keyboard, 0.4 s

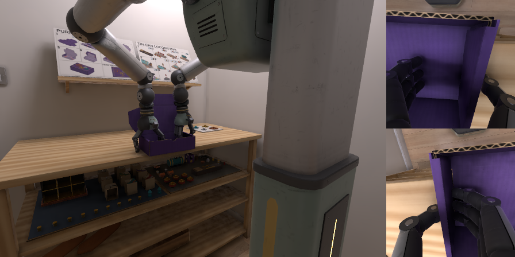R -33 232 936, 12 99 7, -84 14 -53, 4, tips 0 -12 143, 23 9 144, 0 9 143, -23 9 144. L -199 240 835, 3 100 2, -86 3 -51, 90, tips 0 55 145, 23 -53 147, 0 -53 147, -23 -53 147. Base. Camera 1059, 0 18 98, 100 -1 0

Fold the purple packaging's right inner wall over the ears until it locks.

R> r3 w1 k2 j3 thumb 0 -24 12 index 0 10 3 middle 0 9 3 ring 0 10 3 L> x18 thumb 0 -11 0 index 0 9 0 middle 0 10 0 ring 0 8 0
